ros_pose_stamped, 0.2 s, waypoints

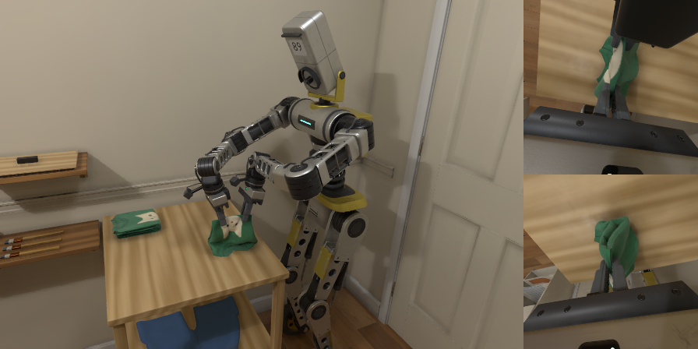R 451 56 902, -21 0 -98, 1 -100 0, 8. L 370 56 902, 28 0 -96, 0 -100 0, 6. Base. Camera 762 1076 1488, -38 -85 -36, -92 40 2
right_pose: {position: {x: 0.4505, y: 0.0562, z: 0.9021}, orientation: {x: 0.994, y: 0.003, z: -0.106, w: 0.001}}
right_gripper: {position: 0.0079}
left_pose: {position: {x: 0.3704, y: 0.0557, z: 0.9015}, orientation: {x: -0.990, y: -0.002, z: -0.139, w: 0.000}}
left_gripper: {position: 0.0061}
base: {forward: 0.0000, left: 0.0000, turn_left: 0.000}

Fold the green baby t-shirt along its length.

right_pose: {position: {x: 0.4508, y: 0.0538, z: 0.9133}, orientation: {x: 0.995, y: 0.003, z: -0.104, w: 0.002}}
right_gripper: {position: 0.0082}
left_pose: {position: {x: 0.3706, y: 0.0535, z: 0.9123}, orientation: {x: -0.990, y: -0.003, z: -0.138, w: -0.004}}
left_gripper: {position: 0.0041}
